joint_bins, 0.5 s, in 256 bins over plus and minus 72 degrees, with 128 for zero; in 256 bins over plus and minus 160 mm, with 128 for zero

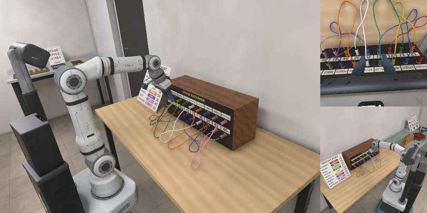R joints 9 -9 109 -2 59 5, 481 -76 229, 36 -9 -93, 24 97 0, 40. Torso joints 290. Base. Camera -279 -789 682, 63 65 -43, 68 -72 -11

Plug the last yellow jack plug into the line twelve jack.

done
